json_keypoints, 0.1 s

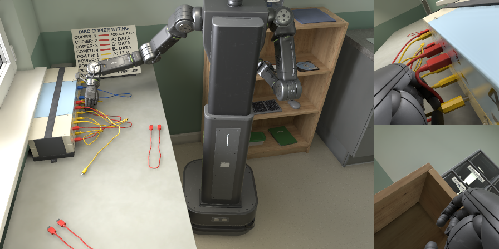R 335 -105 935, 83 27 -49, 37 40 84, 13, tips 14 21 90, 14 57 91, 6 37 62, -9 34 55, -18 32 51. L -57 694 832, -28 26 -92, 94 29 -20, 0, tips 12 -31 90, 16 -43 92, 6 -38 52, -9 -36 47, -19 -36 42. Base. Camera -1380 167 1783, 79 2 -62, 3 -100 1
{"right": {"points": [235.2, -137.9, 994.3, 328.5, -112.0, 921.5, 340.6, -98.7, 949.4], "thumb": [14.4, 21.4, 90.4], "index": [14.2, 57.3, 91.5], "middle": [5.6, 37.0, 62.2], "ring": [-8.7, 33.8, 55.2], "little": [-18.2, 32.4, 50.5]}, "left": {"points": [-23.1, 663.0, 943.1, -47.4, 696.7, 830.1, -66.1, 690.9, 834.2], "thumb": [12.3, -31.4, 90.3], "index": [15.9, -43.1, 91.7], "middle": [5.6, -38.3, 52.1], "ring": [-8.7, -35.9, 46.7], "little": [-18.5, -35.7, 42.2]}, "base": [0.0, 0.0, 0.000]}

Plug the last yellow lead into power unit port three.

{"right": {"points": [235.3, -137.8, 994.2, 328.6, -111.8, 921.4, 340.8, -98.5, 949.4], "index": [14.1, 57.2, 91.5], "middle": [5.6, 37.1, 62.3], "ring": [-8.8, 33.8, 54.9], "little": [-18.0, 32.4, 50.6]}, "left": {"points": [-21.7, 668.8, 945.0, -46.1, 702.6, 832.1, -64.8, 696.8, 836.2], "thumb": [16.8, -49.0, 79.4], "index": [20.0, -26.0, 78.9], "ring": [-8.8, -36.1, 46.7], "little": [-18.2, -35.8, 42.1]}, "base": [0.1, 0.0, 0.000]}
